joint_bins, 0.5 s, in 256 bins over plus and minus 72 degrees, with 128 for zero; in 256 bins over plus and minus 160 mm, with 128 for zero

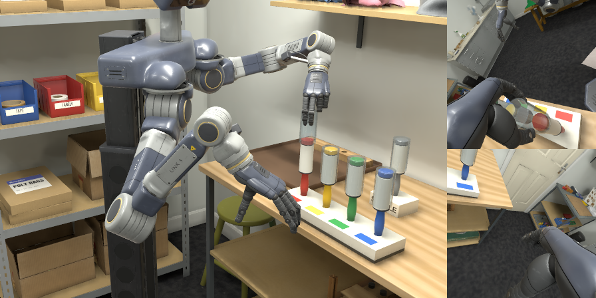R joints 92 53 -46 114 65 -102 -6, 363 -436 217, 0 0 -100, 100 0 0, 96, tips 15 -12 123, 21 106 124, 4 106 125, -13 107 122, -28 104 102. L joints 45 96 -71 93 121 -80 -40, 430 88 296, 0 -1 -100, 3 100 -1, 44, tips 15 -15 125, 24 -74 126, 6 -74 126, -10 -43 56, -22 -41 51. Torso joints 585. Base. Camera 454 -1413 731, -18 92 -34, 98 19 1

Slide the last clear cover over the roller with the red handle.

128 127 128 128 128 128 128 255 128 128 128 128 128 128 128 128 128 128 128 128 128 128 128 131 113 114 135 115 139 122 77 128 128 128 128 128 128 128 128 128 128 128 128 128 128 128 130 128 128 128
